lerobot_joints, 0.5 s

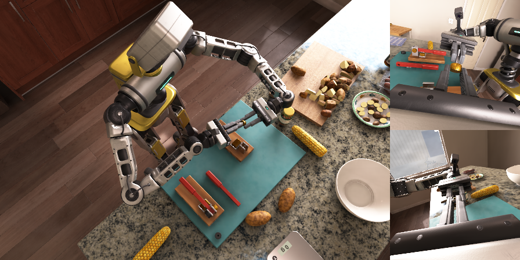R joints 55 41 -69 123 -149 19 35, 433 51 192, 44 89 -8, 90 -44 0, 7. L joints 63 37 -63 71 -28 87 -87, 447 81 170, -43 -90 -9, -90 43 1, 23. Torso joints 445. Base. Camera 615 -450 1191, -28 34 -90, 82 57 -4
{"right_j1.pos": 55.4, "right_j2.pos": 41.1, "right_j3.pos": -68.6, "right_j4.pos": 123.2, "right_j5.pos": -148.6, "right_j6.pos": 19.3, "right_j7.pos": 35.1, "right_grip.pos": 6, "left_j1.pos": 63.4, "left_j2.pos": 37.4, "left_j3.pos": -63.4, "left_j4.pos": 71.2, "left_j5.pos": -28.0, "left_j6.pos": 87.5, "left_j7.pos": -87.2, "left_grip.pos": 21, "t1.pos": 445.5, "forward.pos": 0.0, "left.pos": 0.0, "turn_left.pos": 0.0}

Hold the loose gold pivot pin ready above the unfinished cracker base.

{"right_j1.pos": 54.9, "right_j2.pos": 41.0, "right_j3.pos": -68.2, "right_j4.pos": 123.2, "right_j5.pos": -149.2, "right_j6.pos": 19.6, "right_j7.pos": 35.1, "right_grip.pos": 29, "left_j1.pos": 63.4, "left_j2.pos": 37.4, "left_j3.pos": -63.4, "left_j4.pos": 71.2, "left_j5.pos": -28.0, "left_j6.pos": 87.5, "left_j7.pos": -87.2, "left_grip.pos": 0, "t1.pos": 445.5, "forward.pos": 0.0, "left.pos": 0.0, "turn_left.pos": 0.0}
